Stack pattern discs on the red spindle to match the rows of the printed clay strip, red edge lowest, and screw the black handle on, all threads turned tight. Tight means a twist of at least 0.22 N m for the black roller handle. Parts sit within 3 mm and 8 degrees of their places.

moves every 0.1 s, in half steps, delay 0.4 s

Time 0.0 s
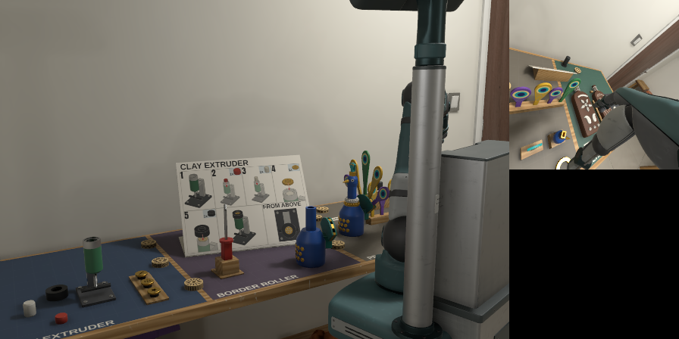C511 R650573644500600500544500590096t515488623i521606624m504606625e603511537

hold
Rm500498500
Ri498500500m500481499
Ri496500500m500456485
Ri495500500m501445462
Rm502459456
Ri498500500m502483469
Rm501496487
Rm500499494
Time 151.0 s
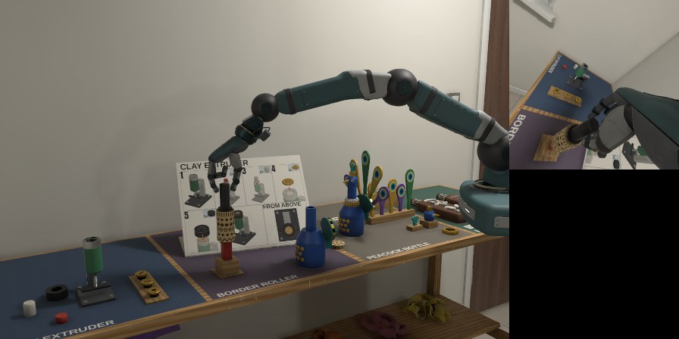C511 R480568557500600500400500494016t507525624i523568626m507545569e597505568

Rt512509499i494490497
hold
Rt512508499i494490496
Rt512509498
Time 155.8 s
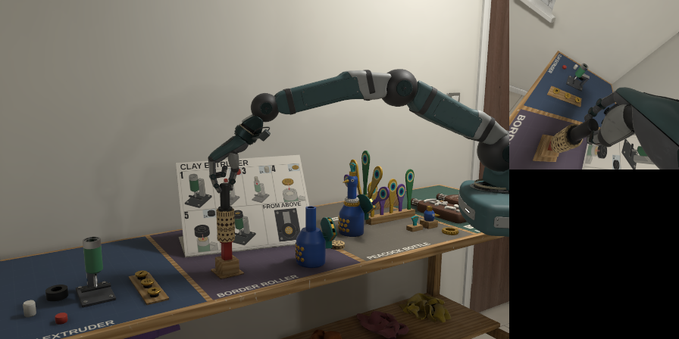C511 R480568557500600500400500494006t504532625i525561626m507545569e597506568

Rt505500500i497502500
Rt503497500i498505500
Rt502496500i499505500
Rt498497500i504503500
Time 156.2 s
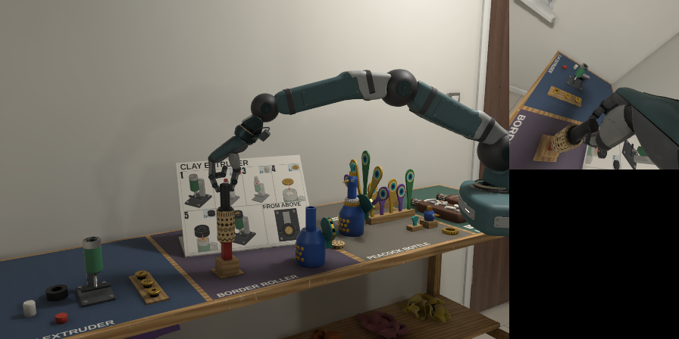C511 R480568557500600500400500494011t511528625i517564625m507545569e596506568

Rt491500500i510499500
Rt486505500i514495500
Rt487508499i513493499
Rt494509499i506492499
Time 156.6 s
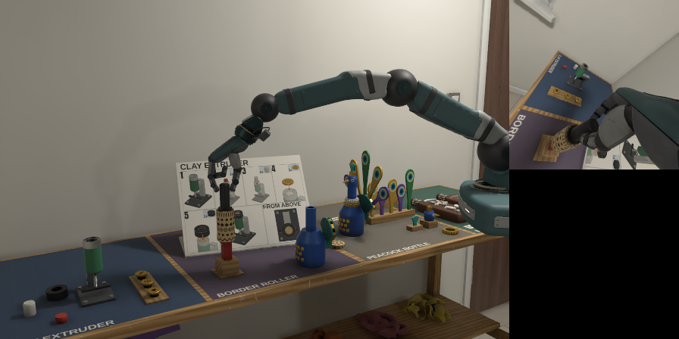C511 R480568557500600500400500494017t514525625i515568626m507545569e597506568

Rt503511499i498489498
Rt510513499i493486497
Rt512509499i493489497
Rt512508499
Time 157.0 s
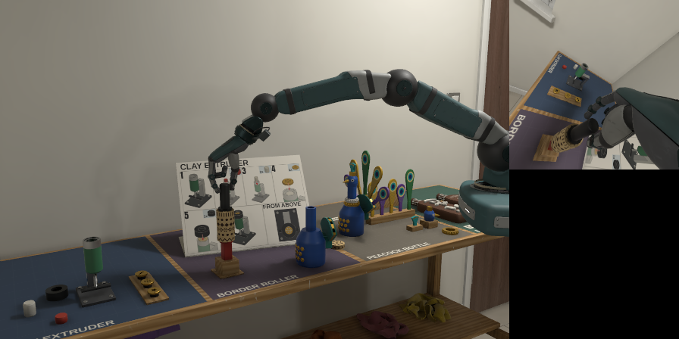C511 R480568557500600500400500494009t499530625i531563625m507545569e596506568

Ri494491496
Rt513509498i494491496
Ri493490496
Rt514510497i493490496
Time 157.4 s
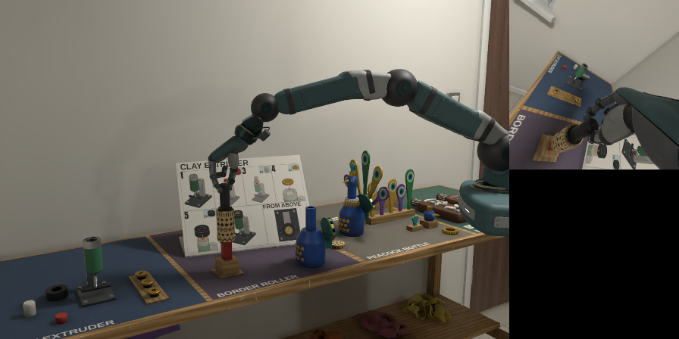C511 R480568557500600500400500494002t502535624i528559625m507545569e596506568

Rt515511496
Rt515513496i496489496
Ri497488496
Rt508500500i495502500
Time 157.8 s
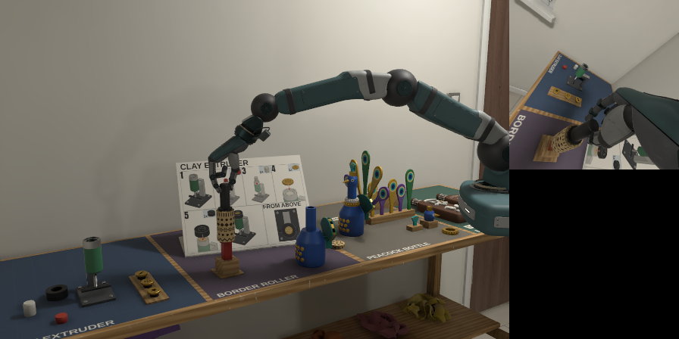C511 R480568557500600500400500494006t503532624i524561625m507545569e597506568

Rt508497500i497504500
Rt507496500i498506500
Rt501497500i501504500
Rt493499500i507501500
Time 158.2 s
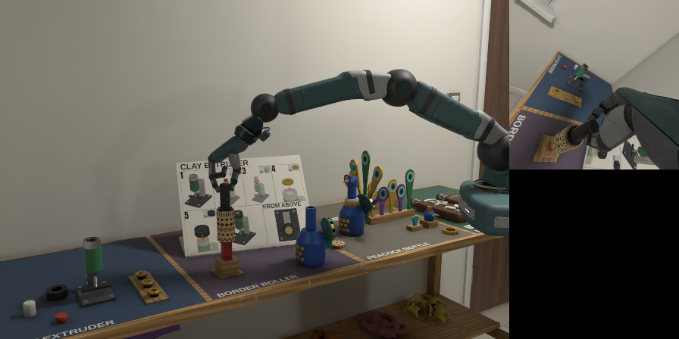C511 R480568557500600500400500494010t507529624i518563626m507545569e596506568

Rt487503500i512497500
Rt486507500i514493500
Rt491509500i509492499
Rt500511500i501491499
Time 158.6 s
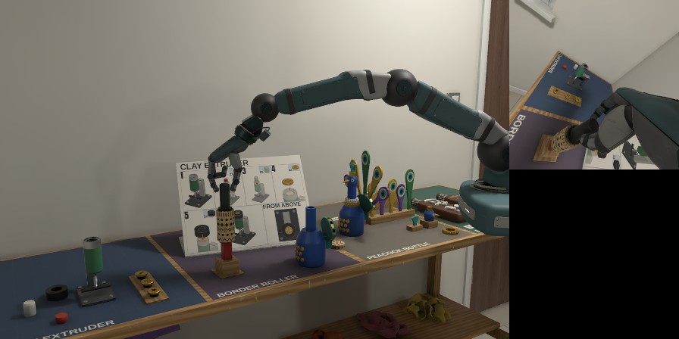C511 R480568557500600500400500494018t513524624i516569626m507545569e597506568

Rt508513499i494488497
Rt511514498i492486496
Rt512508499i494490496
hold
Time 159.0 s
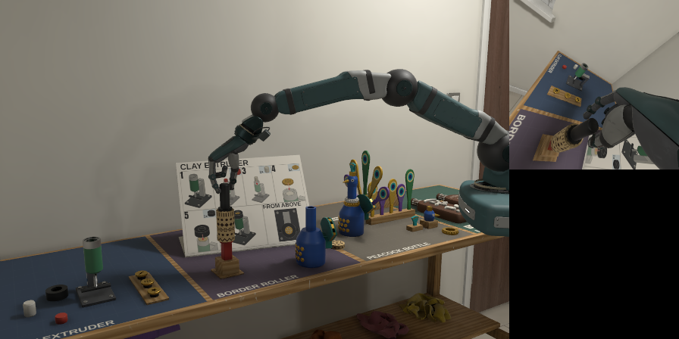C511 R480568558500600500400500494007t499531624i531561625m507545569e597506568

Rt513508499i494490496
Rt514509498i494490496
Rt515509497i493490495
Rt516510497i493490496
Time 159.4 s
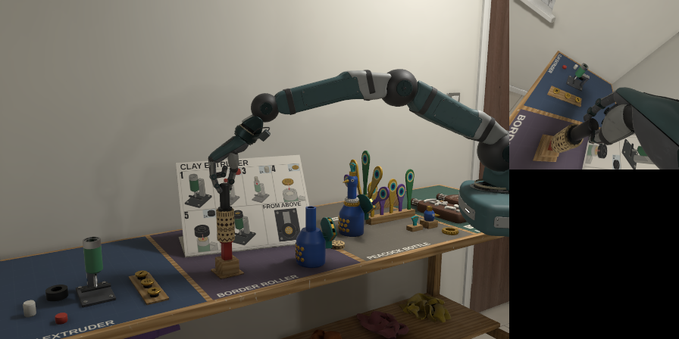C511 R480568557500600500400500494002t501535624i528559625m507545569e597506568

Rt517511497
R502498504t517512497i496489496
hold
Rt513511498i498491497
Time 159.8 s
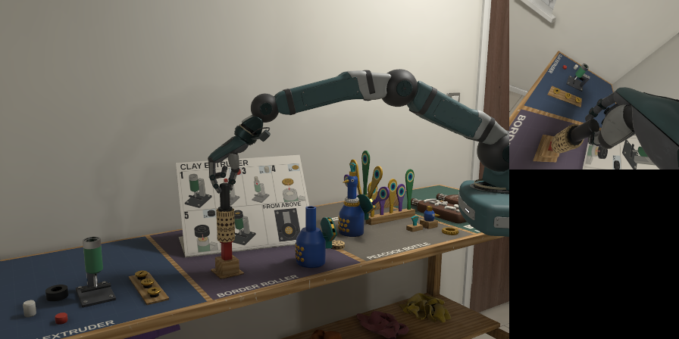C511 R480568557500600500400500494005t501533623i523561625m507545569e596506568

Rt512502500i498499499
Rt512495501i498507500
Rt509494500i499507500
Rt504495500
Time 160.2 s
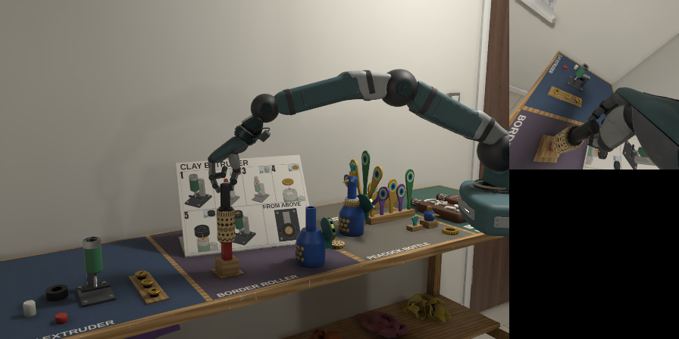C511 R480568557500600500400500494009t503530623i517562625m507545569e597506568

hold
hold
hold
Rm500500502
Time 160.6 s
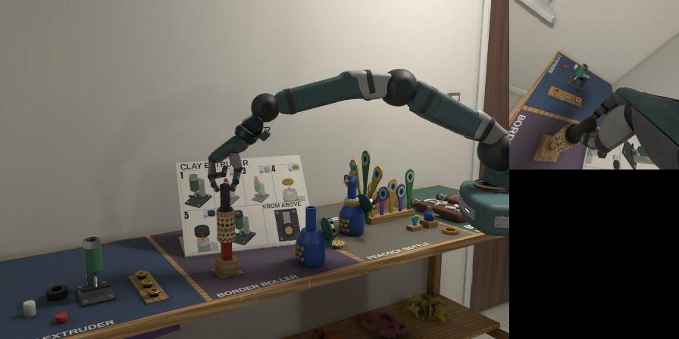C511 R480568557500600500400500494016t515525624i515568625m507545569e597505568

Rm500499504
hold
R500500500503496500500t501499500i500502500m499499503
R498500499510486500500
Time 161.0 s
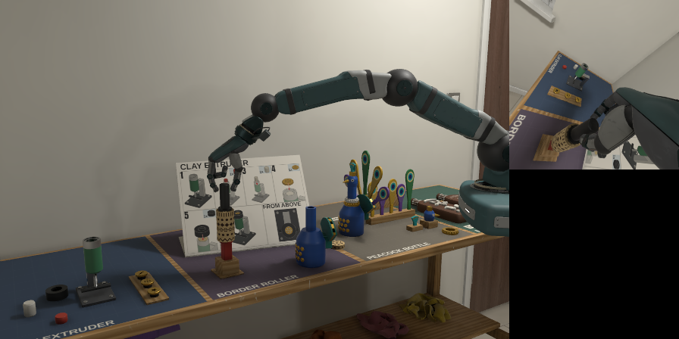C511 R480568557500600500400500494018t515524624i515570625m507545569e597505568

R500500497516478502500m500500501
R501500496518476503500
R502500497518474503500
R502500497519474505500
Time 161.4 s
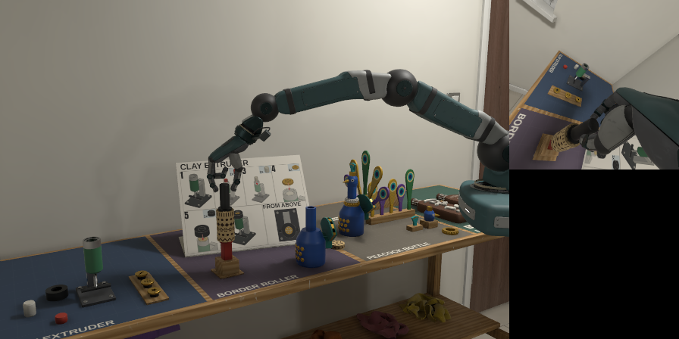C511 R480568557500600502400500492019t515523624i515571625m506543574e596506568

R502502497518476506500
R502502497518476506500
R501500498515480506500
R501500498508490503500
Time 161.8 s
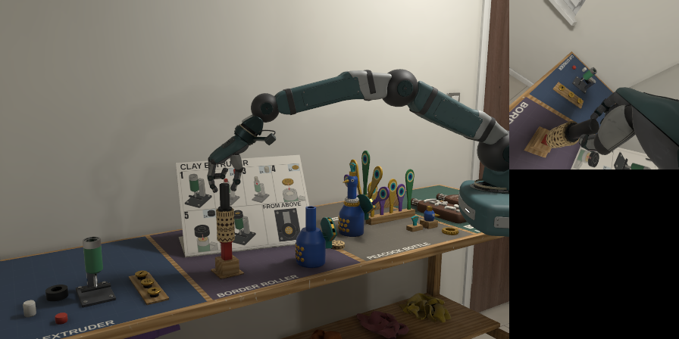C511 R480568557496599515404500473020t515523624i515572625m506543574e596506567

hold
R500500500500500500500
hold
Rt500507500i500493500
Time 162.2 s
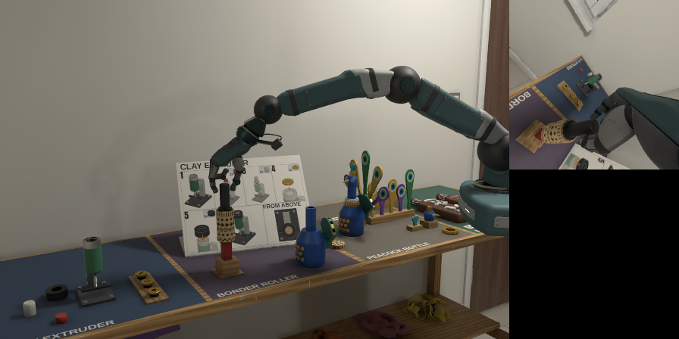C511 R480568557488596525409500458020t515523624i515572625m506543574e598504567

Rt500511500i500489500
Rt499508500i500491500
Rt500510497i501490497m500500499
Rt503525491i504476490m500500497
Rt505538482i507464481
R500498500498502499500t505537482m500500497
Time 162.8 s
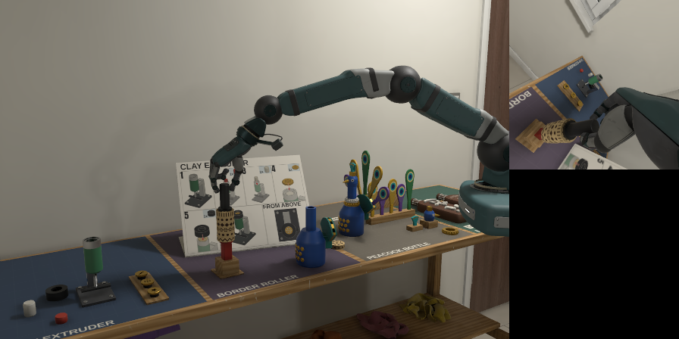C511 R480568557488596525409500458012t515528624i515567625m507543574e598503566

R499498502492512497500t505539481i508463481m500500497
R498498503485520494500m500500497
R499498504482524494500m500500497
R499498504482524494500
R499498504482526497500t507538482i507464482m500500497
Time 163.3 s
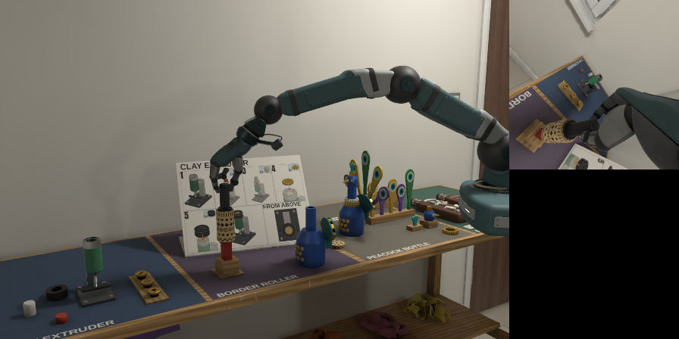C511 R480569557489596525409500459009t515530624i515564625m507543571e598504566

R498498506482526497500t508537483i507465483m500500497
R498498506482526497500t509536484i506466484m500500497
R499498504481526498500t510535484i505467484m500501497
R501498506481526498500i505468485
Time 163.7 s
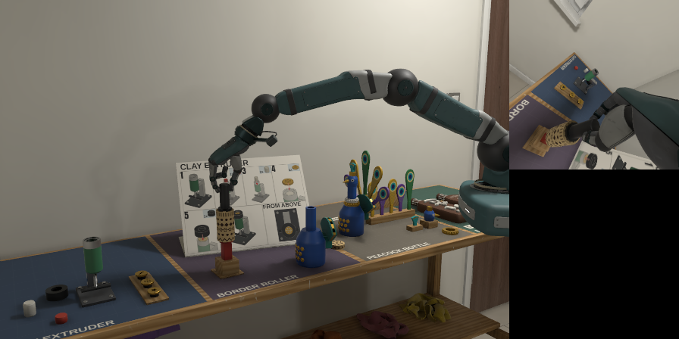C511 R480568557497599514403500474009t512530624i515564625m507544568e597506567

R501500506481526498500t512534485
R501500506480526500500t514534485
R502500504482526501500
R501500506480526503500t517533485i504469485
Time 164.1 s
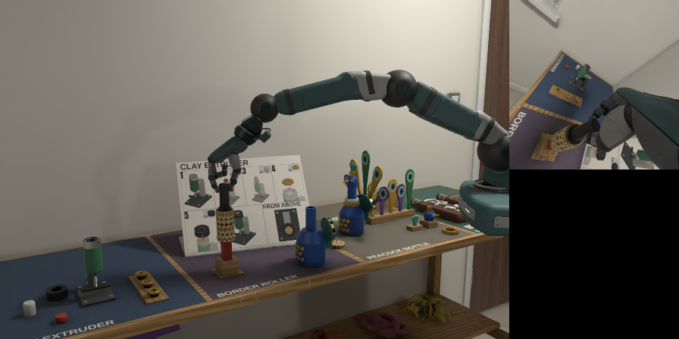C511 R480568557500600501400500493009t509530623i517564625m507544564e596506568

R502500507480526503500
R502500507482524504500t520533486i504470486
R502500504485522504500
R502500504490514503500
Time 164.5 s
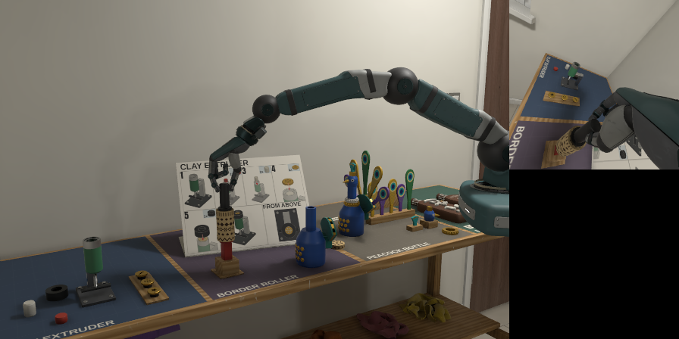C511 R480568557498599487401500512008t506531623i517564625m507545563e597504569

R500500503t521533485
hold
Rt522533485i505470487
hold
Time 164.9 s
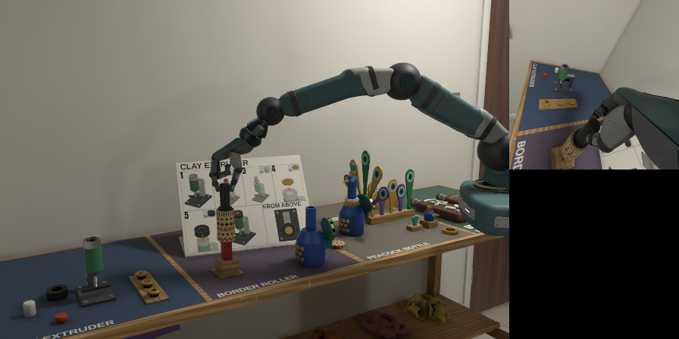C511 R480568558493597475404500528008t506531623i517564625m507545563e599501569

Rt522533485i505471487
R499500504t521532485i505472488
Rt520532486i505473489
R499500504i504471488
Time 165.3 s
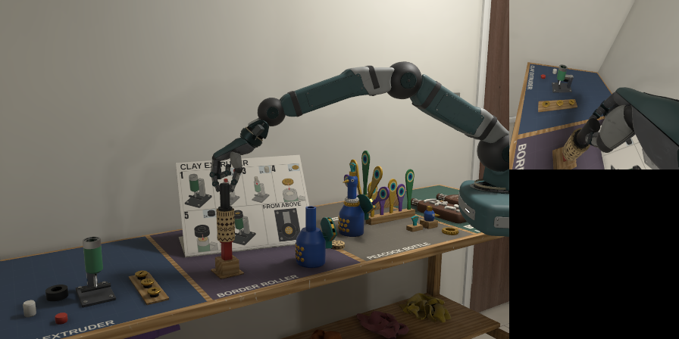C511 R480568558492596474405500530009t507531623i516564625m507545563e600501569

Rt517533485i504469486
hold
Rt514530488i504472488
Rt508515496i502487496
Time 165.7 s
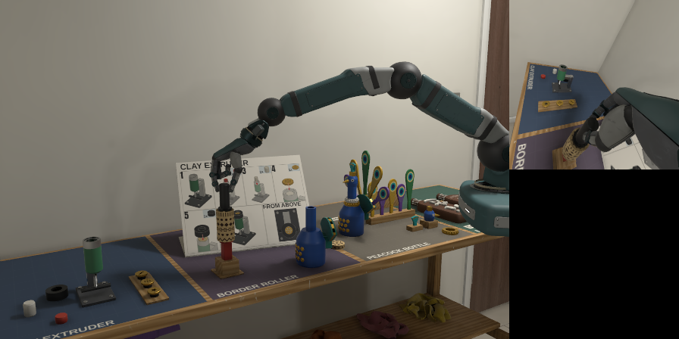C511 R480568558492596474405500530009t513530624i518565625m507545563e600501570

Rt499500500i502501500
Rt500498499i501503500
Rt500497499i501505500
Rt502493500i500506500m500499504
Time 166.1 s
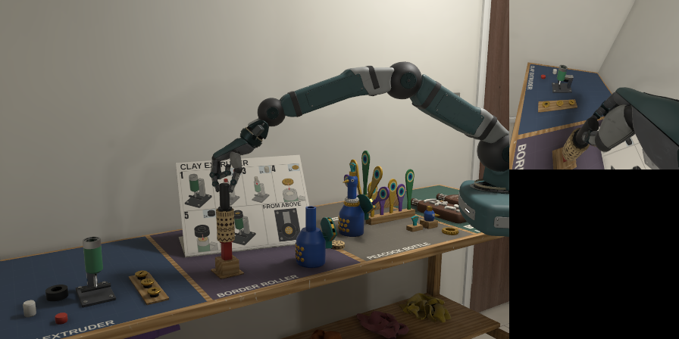C511 R480568558492596474404500530010t513530624i515564625m507545563e599501569

Rt502494500i499505500m500499506
Rt502497501i499501500m500500506
R500500500500500500500m499500506
Rm499500505
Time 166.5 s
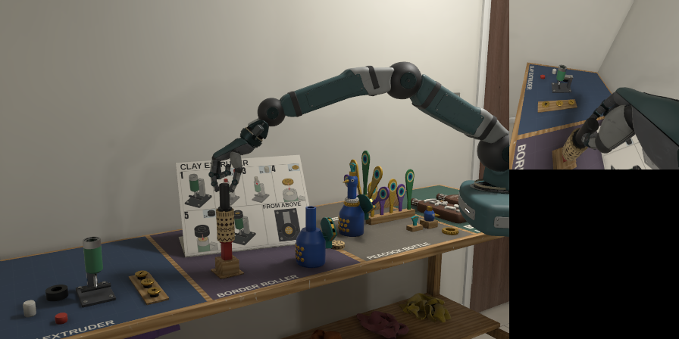C511 R480568558492596474405500530014t512527624i516568625m507545563e599501570

Rt501501500m500500504
hold
hold
Rm500500501
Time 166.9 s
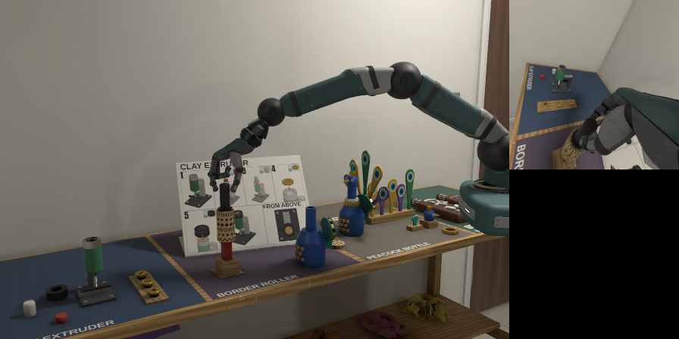C511 R480568558492596474405500531021t514522624i515571625m507544570e599501570

hold
hold
R501500498
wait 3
R502484501t500491500i500509500
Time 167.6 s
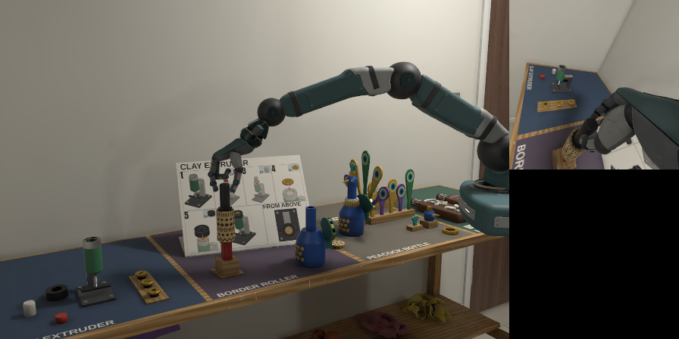C511 R480568558492596474405500530020t515523624i516571625m506544574e599501570

R504464501t500487500i500513500
R512438501t500488500
R522418501
R542412504
R561420506
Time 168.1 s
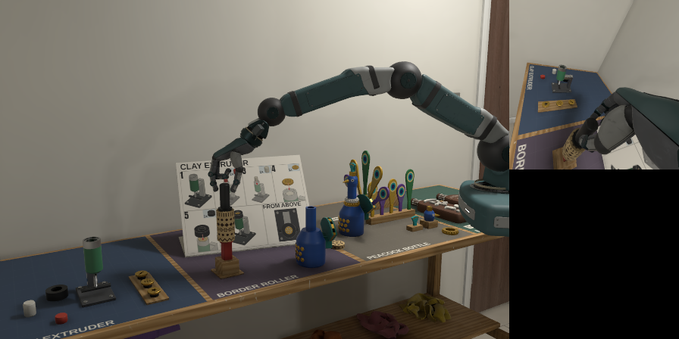C511 R480567558492596474405500530022t515521624i515573625m506544574e600500570

R574436506
R576456505
R560476503
R540488503
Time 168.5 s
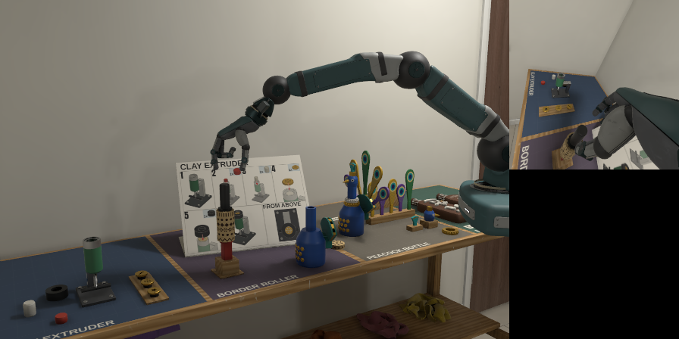C511 R485552558491596474405500531039t515510624i515584625m506544574e606492570

R517496500
R504500501
hold
hold
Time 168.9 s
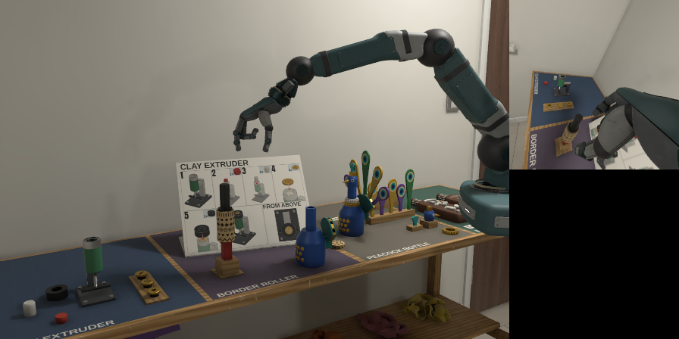C511 R500541559491596474405499531040t515509624i515584625m506544574e621480571

hold
hold
hold
hold
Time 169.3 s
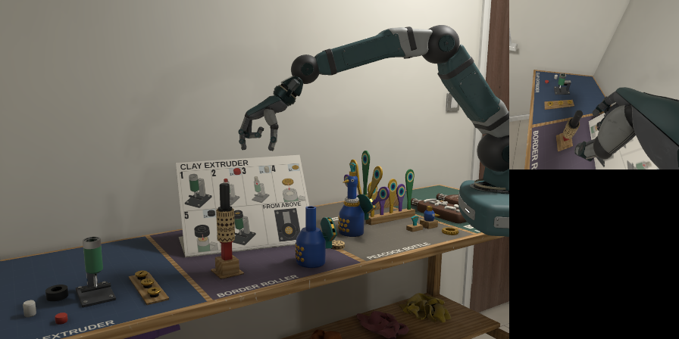C511 R503541560491596474405500531040t515509624i515584625m506544574e623478571

hold
hold
hold
hold
